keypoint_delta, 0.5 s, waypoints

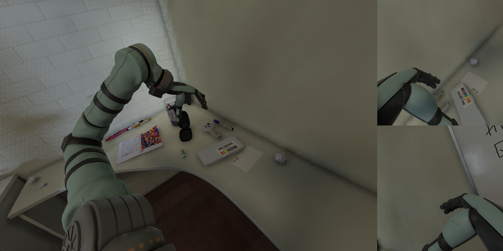R 315 173 8, -47 24 85, 80 -28 53, 81, tips 13 -10 103, 18 89 104, 3 90 105. L -43 216 390, 0 100 0, -86 0 -52, 81, tips 13 10 103, 18 -89 104, 3 -89 105. Camera 507, -14 55 83, 97 24 0

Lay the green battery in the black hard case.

R500500500 L500500500514500509484500492i496500500m501551468
